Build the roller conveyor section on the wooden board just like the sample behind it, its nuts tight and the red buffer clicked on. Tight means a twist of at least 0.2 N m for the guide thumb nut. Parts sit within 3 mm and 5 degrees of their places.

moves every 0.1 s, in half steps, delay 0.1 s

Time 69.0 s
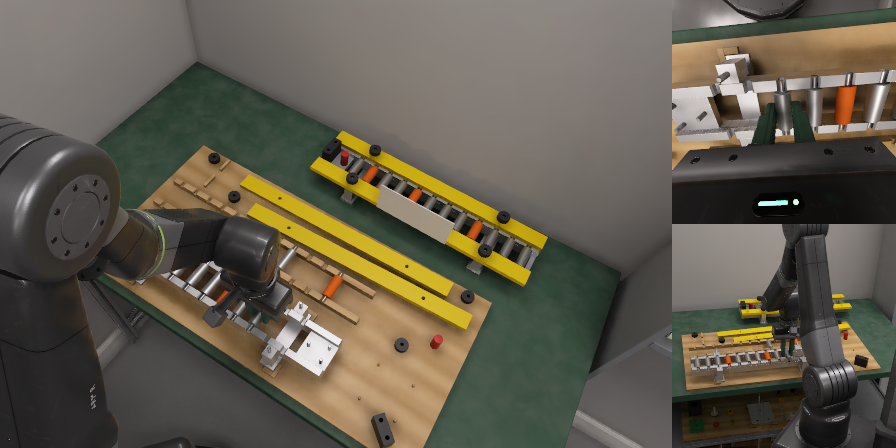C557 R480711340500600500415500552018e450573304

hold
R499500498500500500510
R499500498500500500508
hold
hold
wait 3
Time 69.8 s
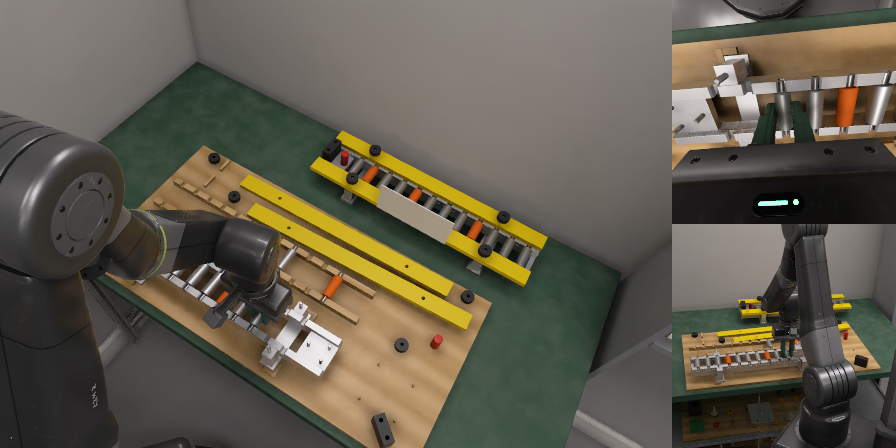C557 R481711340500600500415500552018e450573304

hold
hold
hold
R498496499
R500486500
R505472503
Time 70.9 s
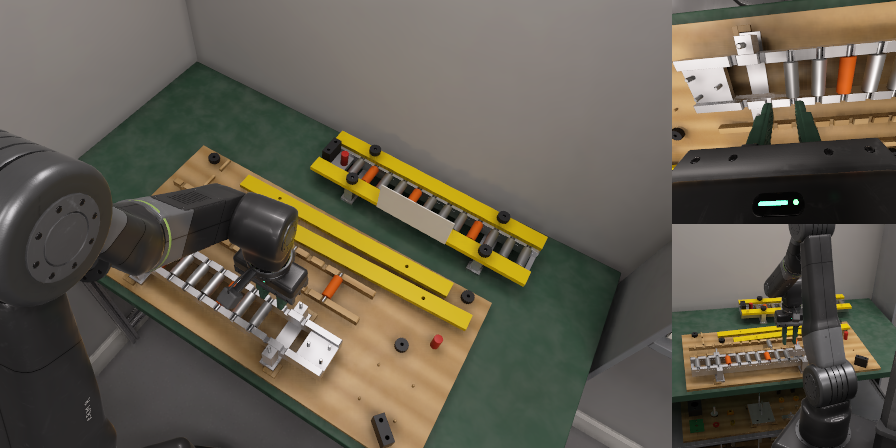C557 R488700345500600500415500552026e451570299

R581502544
R573520540
R563534535
R544544523
R524544510
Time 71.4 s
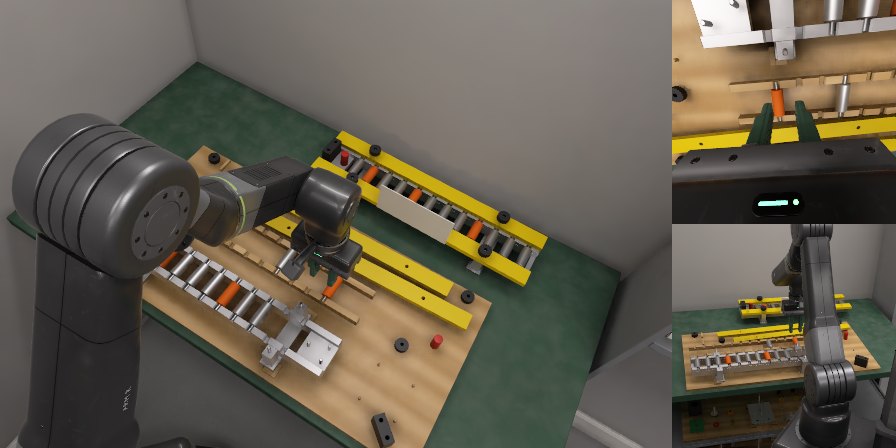C557 R511705357500600500415500552026e465581312

R507536504
R502522501
R499510498
hold
hold
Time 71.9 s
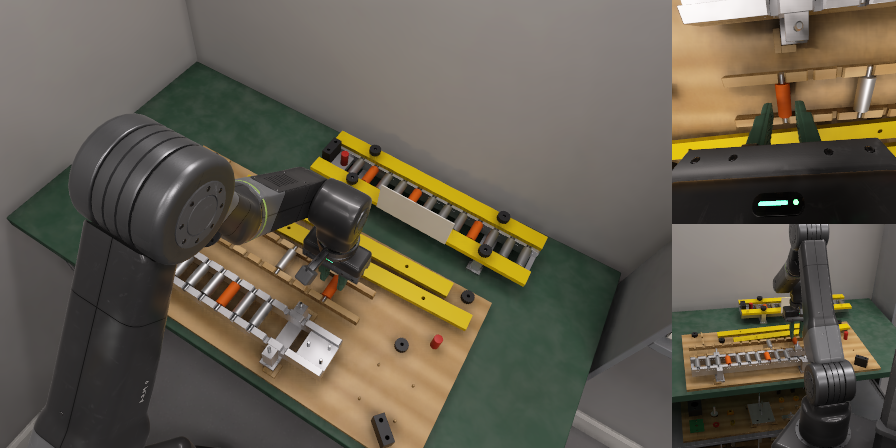C557 R513712358500600500415500552026e468585315

R498498499
R498500499
R498506499
R499514498
R499524498
R499528498
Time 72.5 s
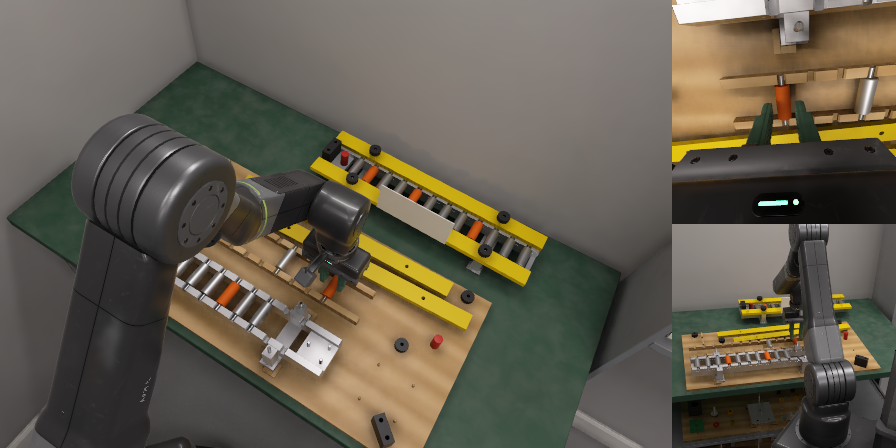C557 R513714358500600500415500552026e468586316

R499522498
R499512498
R497506497
hold
hold
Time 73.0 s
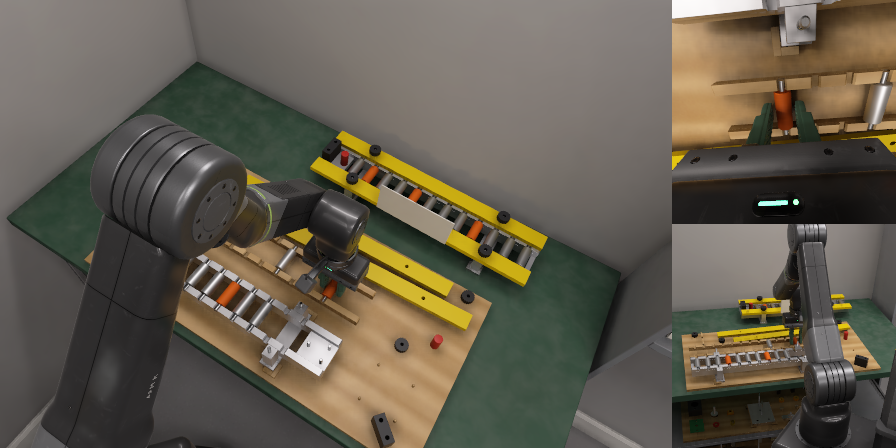C557 R513719358500600500415500552026e470588318

hold
R499498498500500500474
hold
hold
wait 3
R499490498
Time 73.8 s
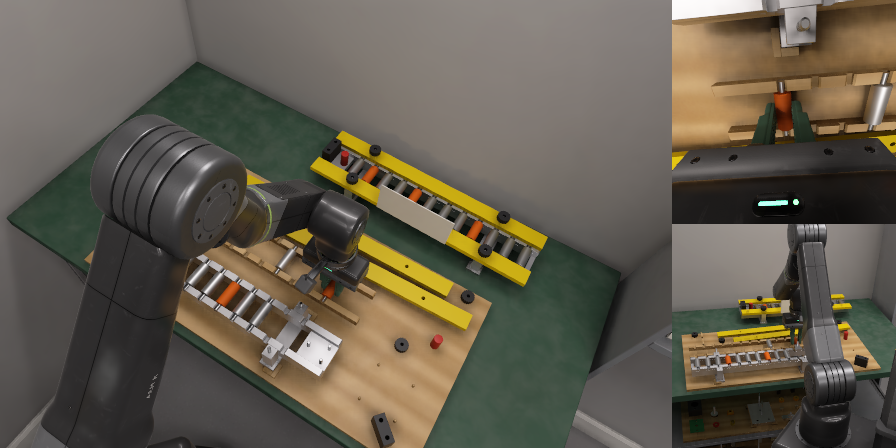C557 R513719358500600500415500552018e470588318

R499478498
R498454499
R495430495
R483418484
R464424466
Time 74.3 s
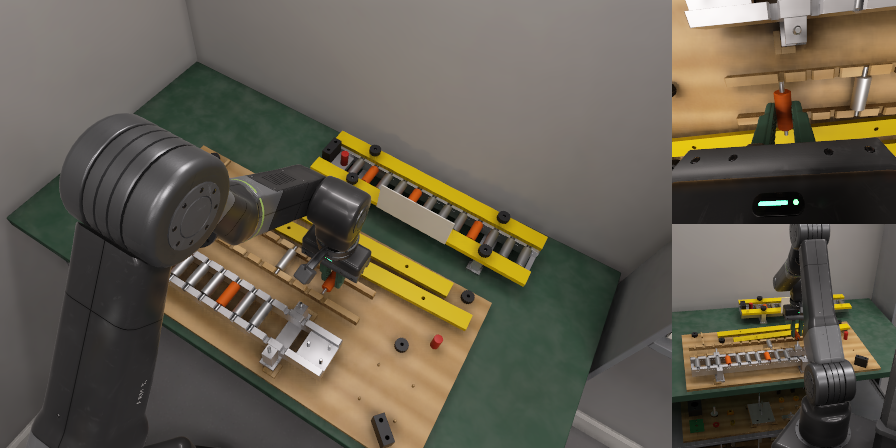C557 R511705357500600500415500552018e465581311

R447442450
R434468439
R431490436
R431504436
R439516444
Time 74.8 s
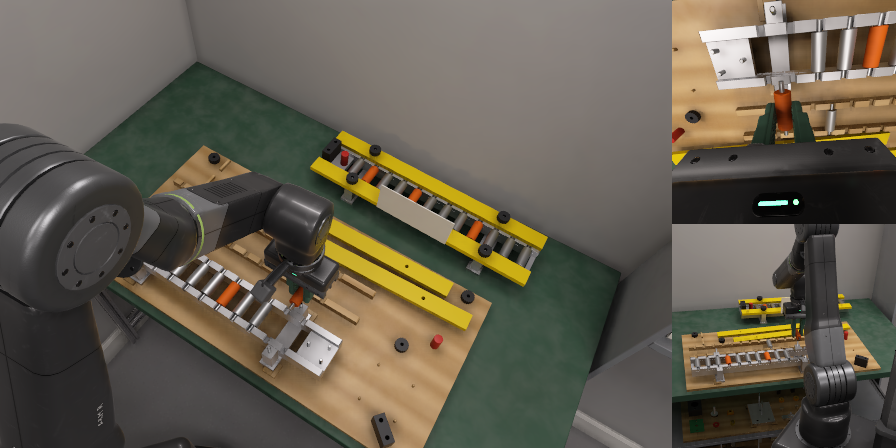C557 R497698343501600500415501552018e455571298

R455528458
R472532474
R487528489
R495516495
R498506499
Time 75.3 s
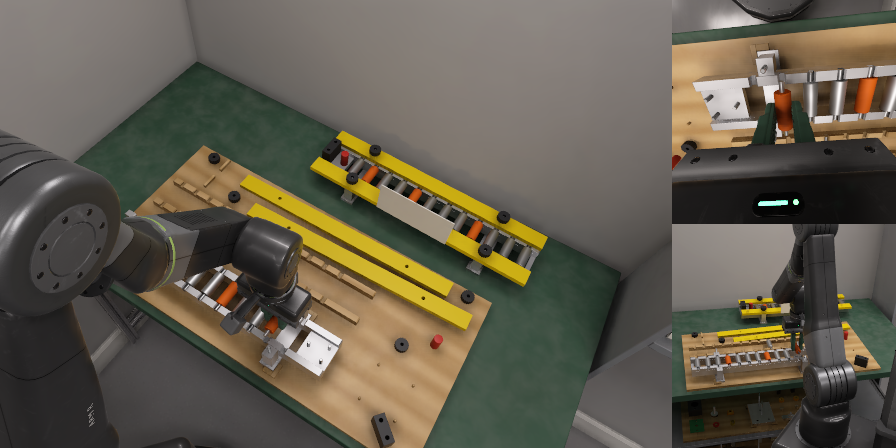C557 R488705335500600500415500552018e452570297

hold
hold
R500512500
R500524500
R499526498
R498522499
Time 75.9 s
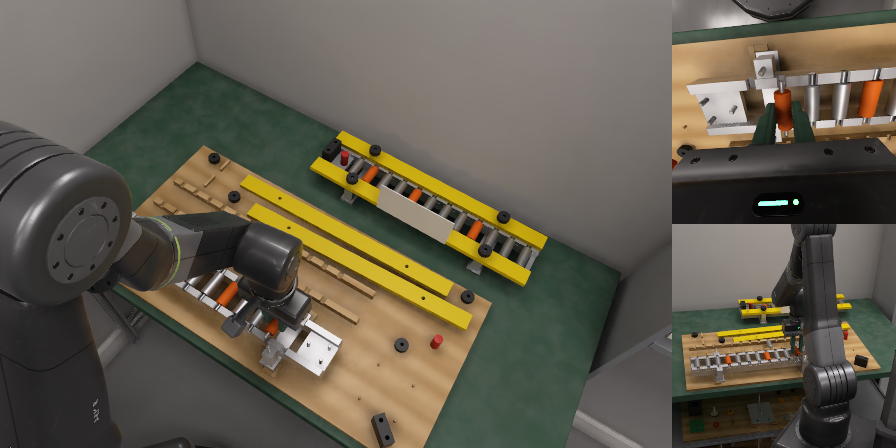C557 R488709335500600500415500552018e454572301

R498512499
hold
hold
R499500498500500500510
R499498498500500500508
hold
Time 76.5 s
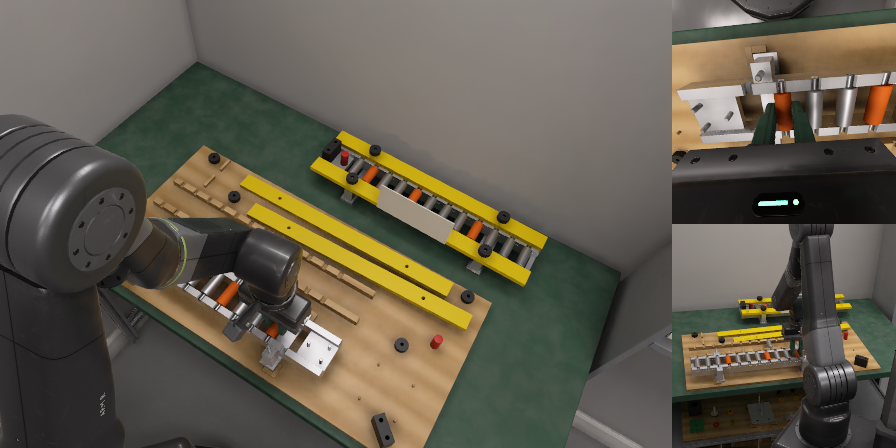C557 R488711335500600500415500552018e454573302

hold
R498500501
hold
R498490501
R500474500
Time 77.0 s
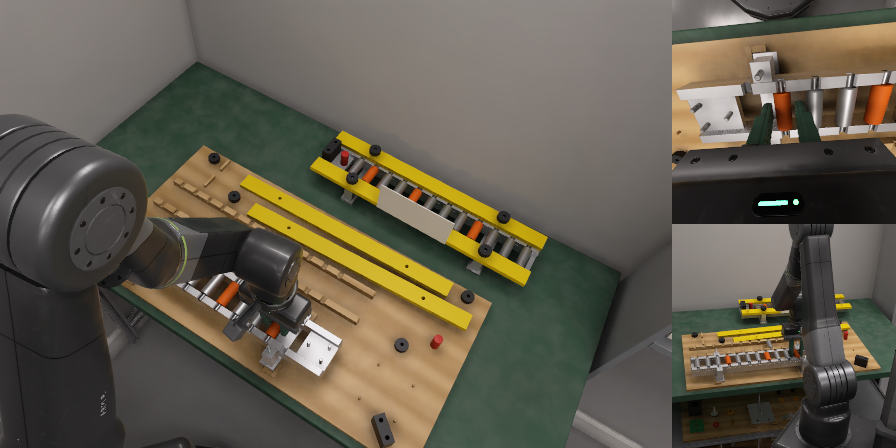C557 R488711335500600500415500552026e454573303

R500460515
R501450541
R502462568
R503494586
R504520596
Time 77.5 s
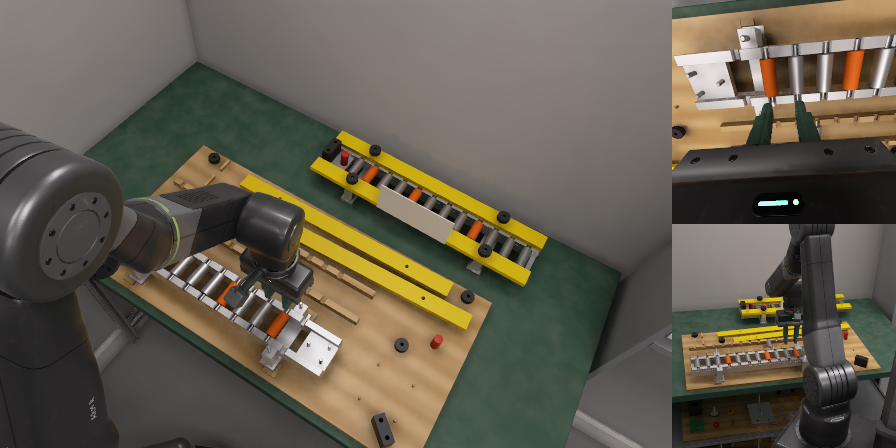C557 R489702349500600500415500552026e452573303

R504530596
R503530586
R502528570
R501524549
R500518529
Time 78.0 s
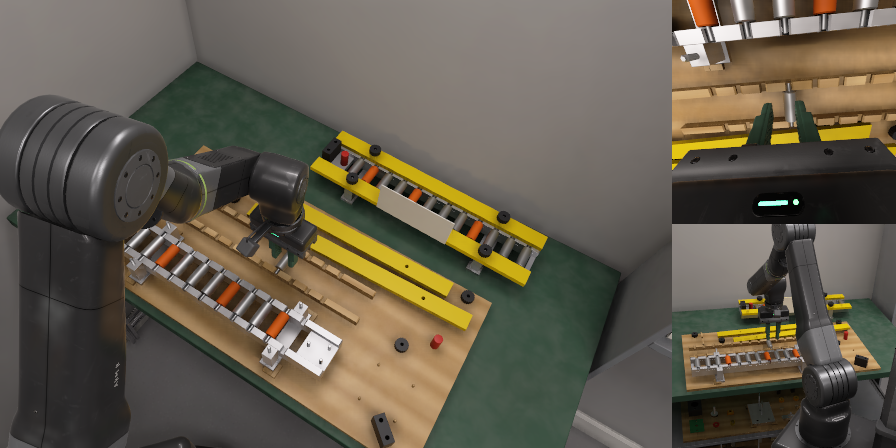C557 R490711371500600499415501552026e454583319

R499510513
R501504502
hold
hold
hold
R499506498
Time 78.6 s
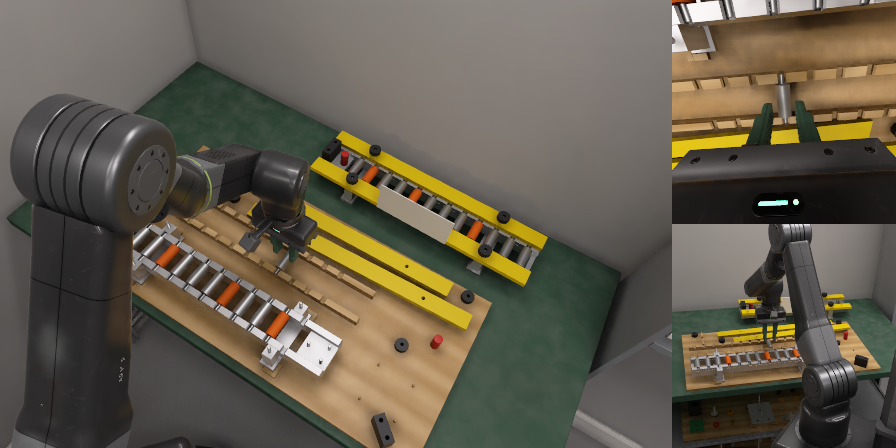C557 R490712373500600500415500552026e455585321

R499514498
R499522496
R497526497
R497520497
R499512498
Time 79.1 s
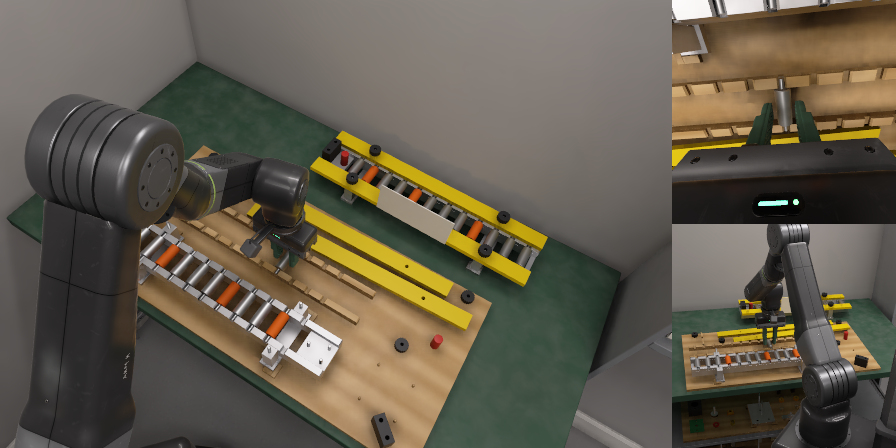C557 R490718372500600500415500552026e456588324

hold
hold
hold
R497498497502500499474
hold
hold
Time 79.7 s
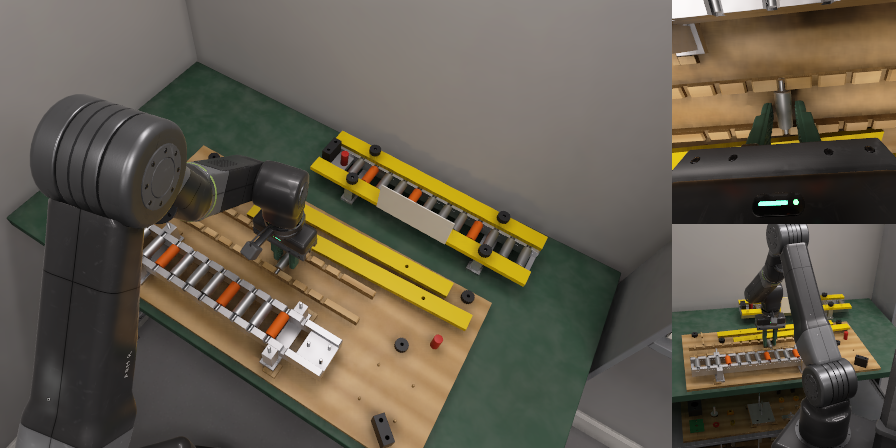C557 R490719372500600500415500552026e456588324

hold
hold
hold
R499490498
R499474498
R500450492
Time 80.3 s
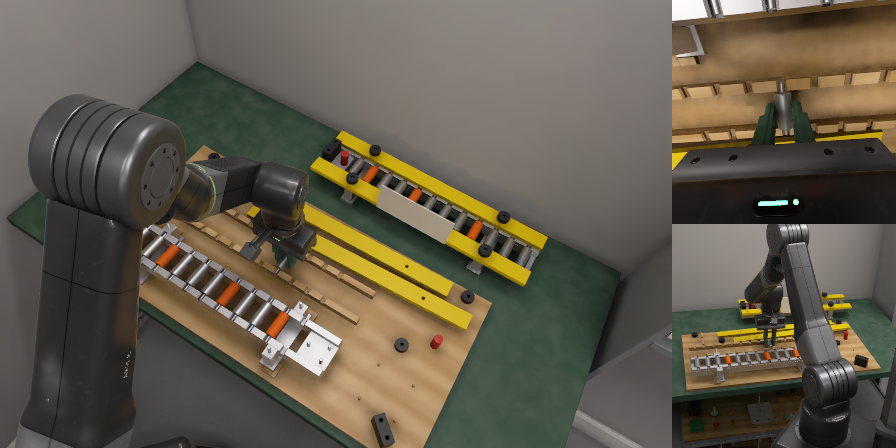C557 R490717372500600500415500552018e455587323

R502426479
R505422457
R508436429
R510458408
R514476399
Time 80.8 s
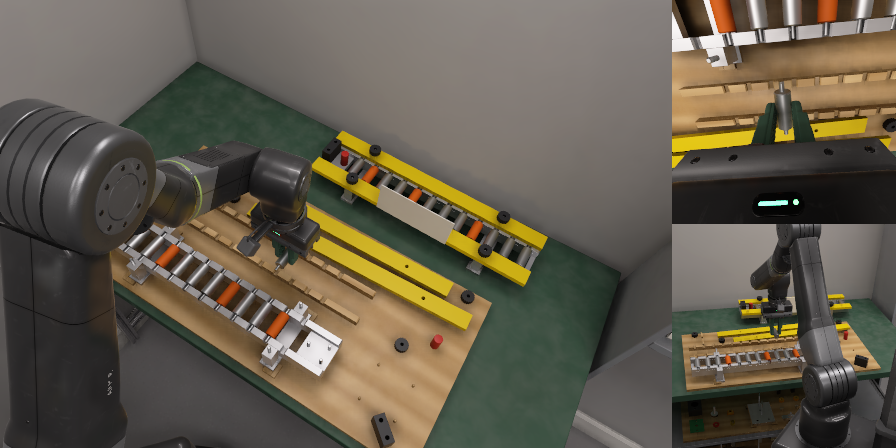C557 R491702363500600501415500552018e453577310

R513488397
R511494397
R509506411
R508522429
R504528455
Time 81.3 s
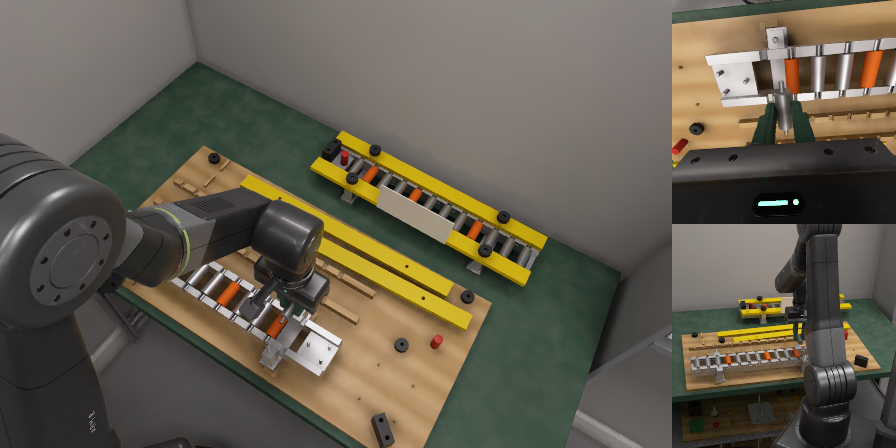C557 R495700335500600501415500552018e454569294

R502526479
R500518492
hold
R498500499
hold
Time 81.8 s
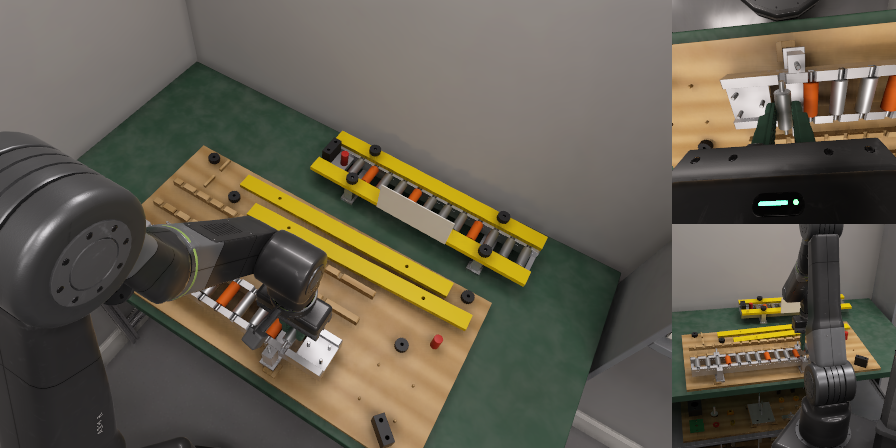C557 R496705331500600500415500552018e456570295

hold
R498512499
R498524499
R498528499
R498522499
R498512499500500500500
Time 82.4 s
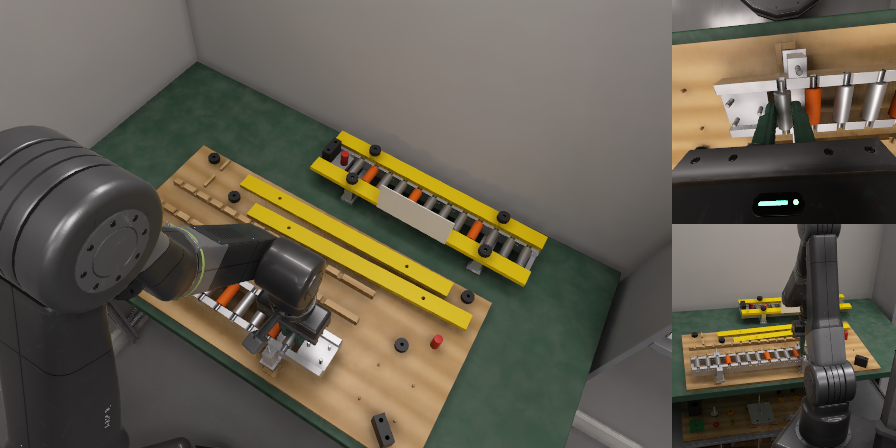C557 R496710330500600500415500552018e458572299

hold
hold
hold
R498498499500500500510
R498498499500500500508
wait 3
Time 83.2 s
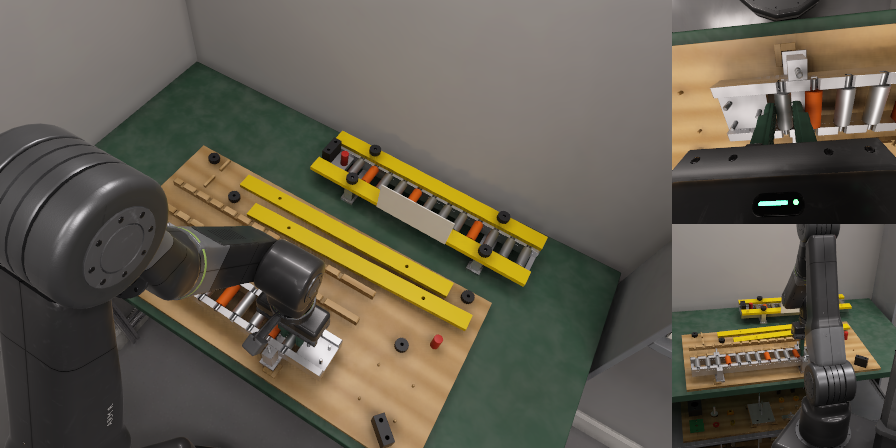C557 R496711330500600500415500552026e459573300

hold
R500490500
R500474500
R508456490500496500500
R522442475500488500500
R536448459500478500500
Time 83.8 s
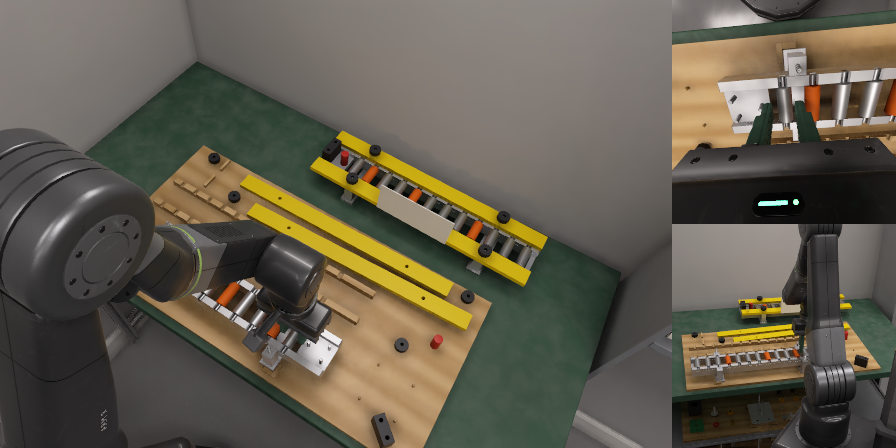C557 R496706330500600500414500551026e457570296

R550472447500470500500
R556492441500466500500
R558500441500464500500
R558500441499464498500
R558500441499464498500
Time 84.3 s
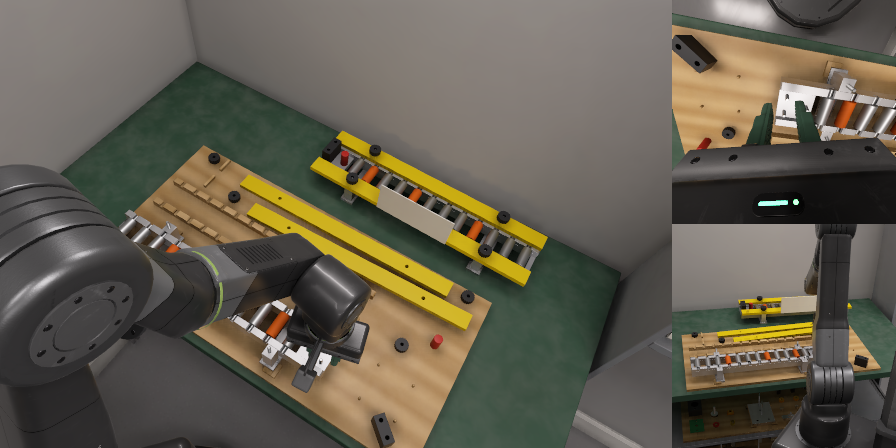C557 R512699315499600501402499522026e462568285

R556500439498462499500
R556500439498462499500
R556502441499464498500
R555510443500466500500
R546522454500468500500
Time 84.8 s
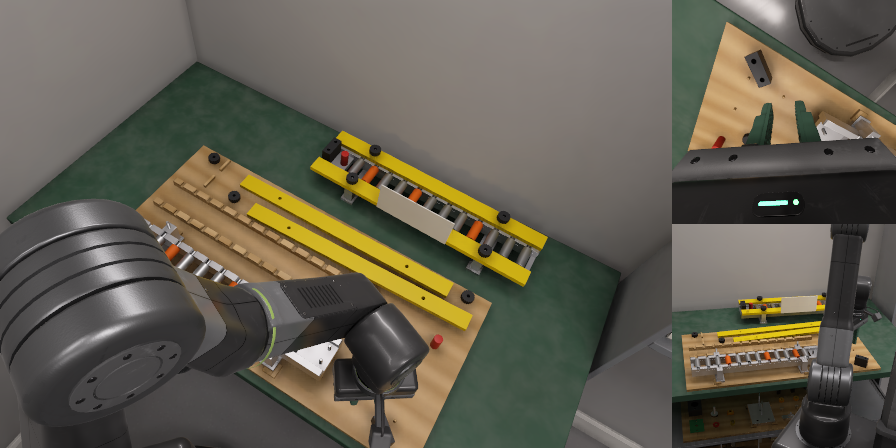C557 R528699299500600501401500488026e472570280

R529536471499472498500
R512540484499480498500
R502532493499490498500
R500520500499496498500
R498508501
